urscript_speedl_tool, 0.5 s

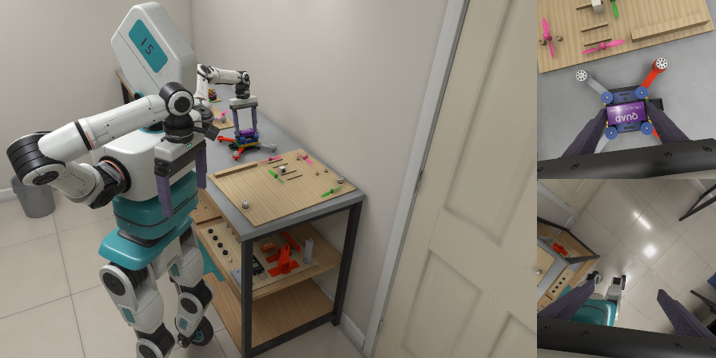R -187 617 864, 0 100 0, -46 0 -89, 128. L -77 934 1868, 11 97 -21, -89 0 -45, 80. Base. Camera 1020, 2 54 84, 100 -3 0

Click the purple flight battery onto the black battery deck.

speedl(in_tool([0.000, 0.000, 0.000, 0.00, 0.00, 0.00]), a=5) # right
rq_move(0) # right
speedl(in_tool([0.000, 0.000, -0.004, 0.00, -0.27, 0.00]), a=5) # left
rq_move(95) # left
set_base([0.000, 0.000, 0.000])
